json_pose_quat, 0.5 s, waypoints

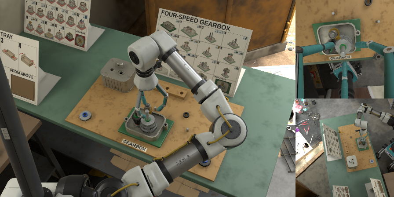R 505 -290 156, 0 0 -100, -88 -48 0, 59, tips 0 -36 199, 31 18 199, -31 18 199. Base. Camera -278 -378 1157, 64 7 -77, 3 -100 -7
{"arm": {"position": [0.505, -0.290, 0.156], "rotation": [0.001, 0.861, -0.509, 0.002], "gripper": 0.059, "thumb": [0.000, -0.036, 0.199], "index": [0.031, 0.018, 0.199], "middle": [-0.031, 0.018, 0.199]}, "base": [0.000, 0.000, 0.000]}

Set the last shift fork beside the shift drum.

{"arm": {"position": [0.548, -0.379, 0.166], "rotation": [0.001, 0.970, -0.243, 0.002], "gripper": 0.060, "middle": [-0.031, 0.018, 0.200]}}
